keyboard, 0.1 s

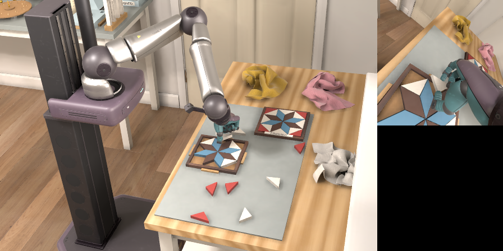R 48 1093 1470, 0 100 0, 33 0 94, 15, tips 17 25 106, 17 66 108, 7 43 69, -10 41 61, -22 40 55. Base. Camera 1123, -4 57 82, 100 7 0

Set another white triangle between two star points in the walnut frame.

> f4 w1 x2
